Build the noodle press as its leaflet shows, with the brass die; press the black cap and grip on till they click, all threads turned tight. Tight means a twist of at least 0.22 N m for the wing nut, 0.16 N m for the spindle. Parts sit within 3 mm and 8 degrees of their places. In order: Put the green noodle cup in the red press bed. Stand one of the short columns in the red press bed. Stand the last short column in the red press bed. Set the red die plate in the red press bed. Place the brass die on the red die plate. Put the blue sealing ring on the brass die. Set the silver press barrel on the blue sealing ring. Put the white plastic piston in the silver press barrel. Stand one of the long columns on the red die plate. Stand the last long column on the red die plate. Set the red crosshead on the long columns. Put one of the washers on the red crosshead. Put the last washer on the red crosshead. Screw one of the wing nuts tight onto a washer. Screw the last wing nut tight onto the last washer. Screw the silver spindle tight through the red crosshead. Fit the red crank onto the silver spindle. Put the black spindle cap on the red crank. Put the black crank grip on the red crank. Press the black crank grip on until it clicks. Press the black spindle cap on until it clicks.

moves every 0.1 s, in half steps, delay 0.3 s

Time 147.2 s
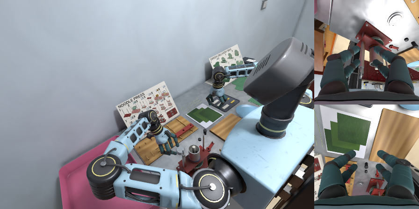C537 R570666447500600500574500433047t518469631i519531631m481531631r481469631e643605422 L490663370541590486528502596030t518524631i519477631m481476631r481524631e448599306

L420504639502430503500e528508579
L419506638502430503500e534512584
L421506634502432503500e542518591
L426506627504436502500
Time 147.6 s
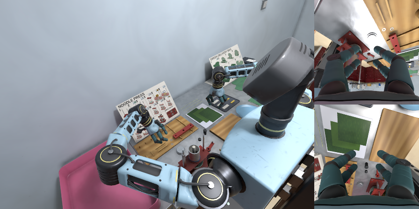C537 R570666447500600500574500433047t518469631i519531631m481531631r481469631e643605422 L477664393544590502491502600031t518524631i519477631m481476631r481524631e451600318

L439512605502446503500
L457526576502460503500
L474536545502474503500
L487538520
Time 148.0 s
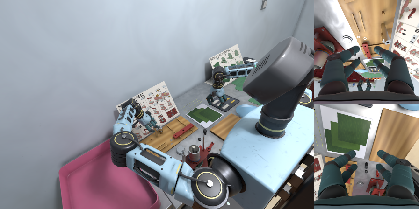C537 R570666447500600500574500433047t518469631i519531631m481531631r481469631e643605422 L464665416540590517455502589031t518524631i519477631m481476631r481524631e459604333

L495530506
L499518498
hold
L500502497
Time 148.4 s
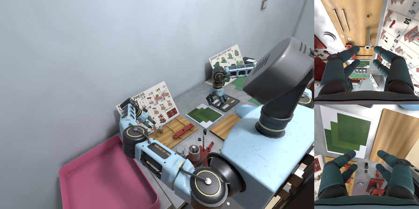C537 R570666447500600500574500433047t518469631i519531631m481531631r481469631e643605422 L460671424536590523443501582031t518524631i519477631m481476631r481524631e463608338

hold
hold
L502512496
L501526494
L501546494
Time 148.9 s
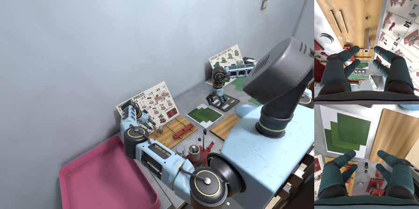C537 R570666447500600500574500433047t518469631i519531631m481531631r481469631e643605422 L459672424535591524443501582031t518524631i519477631m481476631r481524631e463609339

L501556494
L501562494
L502560496
L500548497
